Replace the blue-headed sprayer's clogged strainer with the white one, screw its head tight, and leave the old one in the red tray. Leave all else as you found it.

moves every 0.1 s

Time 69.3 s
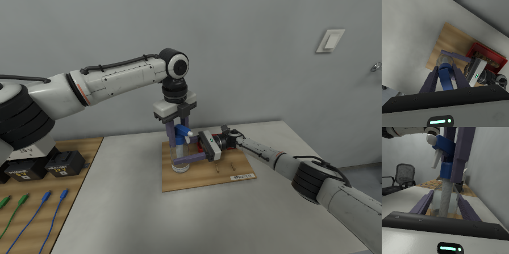C541 R481610334404500471471500596074e575583290 L488597337500600500578500563044e431534289 E493540

L502500499500554500500
L501500500500554500500e500500500
L501500500499553500500
L501500500500552500500
L501500500500553500500
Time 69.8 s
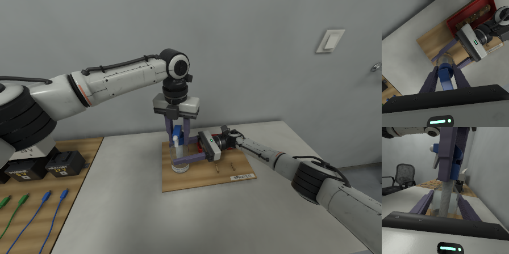C541 R481610334404500471471500596074e575583290 L488597337500600500594500467044e431535289 E493540

L500500500500549500500
L500500500500530500500
L500500500500510500500
hold
hold
L500499500500500500540
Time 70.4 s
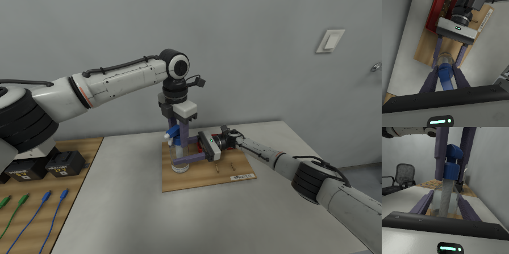C541 R481610334404500471471500596074e575583290 L488597337500600500569500427044e431536289 E493540

L500499500500500500540
L500500500500500500540
L500500500500500500540
L500500500500500500540
L500500500500500500540
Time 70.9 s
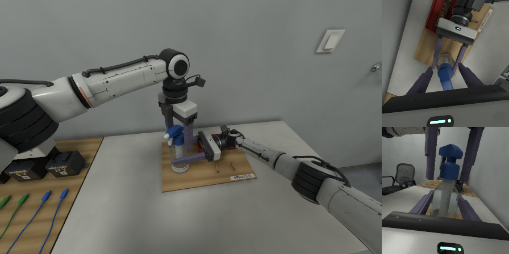C541 R480610334404500471471500596074e575583290 L488597337500600500569500427094e431536289 E493540

L500500500500500500540
L499500500500500500524
hold
hold
hold
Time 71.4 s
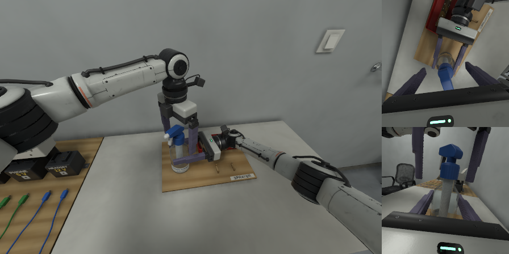C541 R480610334404500471471500596074e575583290 L488597337500600500569500427128e431536289 E493540

hold
L500500500500489500500
L501500500500468500500
L501500500500454500500
L500500500500451500500
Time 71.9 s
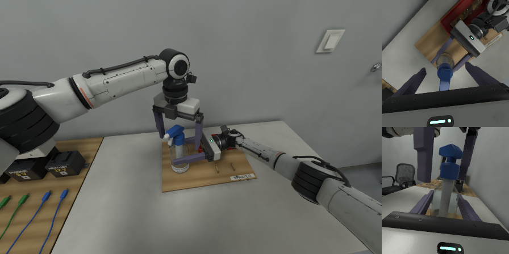C541 R480610334404500471471500596074e575583290 L488597337500600500592500462128e431537289 E493540

L500500500500450500500
L500500500500450500500e499496499
L500500500500450500500
L500499500500450500500
L500500500500450500500
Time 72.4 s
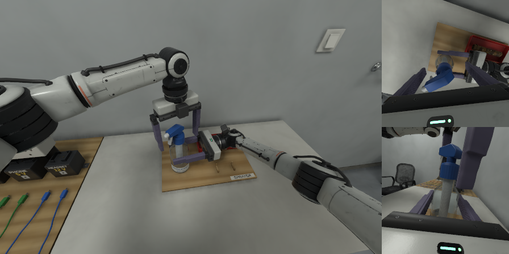C541 R480610334404500471471500596074e575583290 L488596337500600500578500562128e431536289 E493540

L500501500500450500500
L500500500500450500500e500499500
L500500500500450500500
L500500500500450500460e500498500
L500501500500450500460
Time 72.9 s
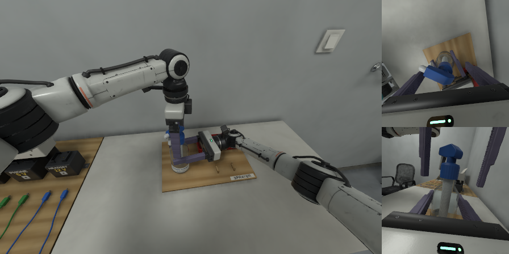C541 R480610334404500471471500596074e575583290 L488597337500600500493500600128e431536289 E493540

L500500500500462500460
L500500500500483500500
L500500500500496500460
L500500500500500500478
L500500500500500500460
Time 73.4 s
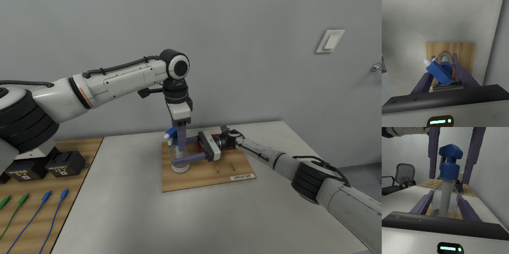C541 R480610334404500471471500596074e575583290 L488597337500600500468500595060e431536289 E493540

L500500500500500500460
L500500500500500500460
L499499501500500500490
L499499500500500500490
L500499500500500500490
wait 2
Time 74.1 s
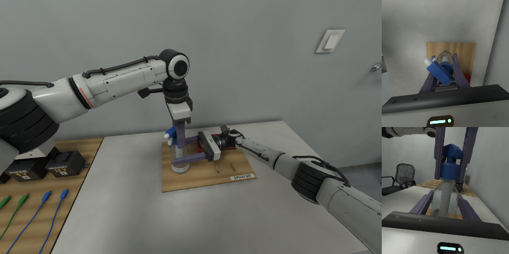C541 R480610334404500471471501596074e575583290 L488597336500600500468500595043e431536289 E493540

hold
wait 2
L500500501500520500500e499498499
L500500500500538500500
L499500500500537500500
L500500500501531500500
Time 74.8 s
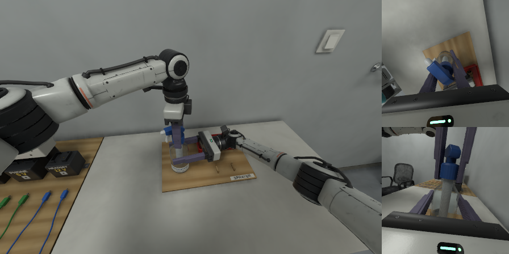C541 R480610334404500473473501596074e576583289 L488597337500600500508500600043e431536289 E493540

L500499500501528500500
L500499501500527500500
L500500501500525500500e501497500
L500500500501521500500
L500500500501514501500
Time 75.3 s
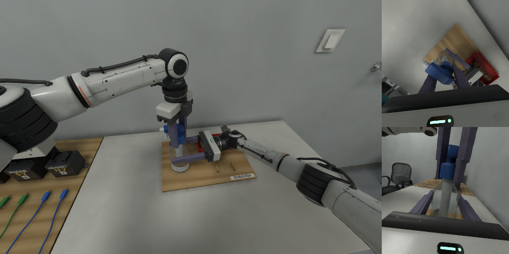C541 R480610335403500475475500597074e578584289 L488597337501600500547500588045e431536289 E493540

hold
hold
L499500500501513500500
L499500500500520500500
L499500500500516501490
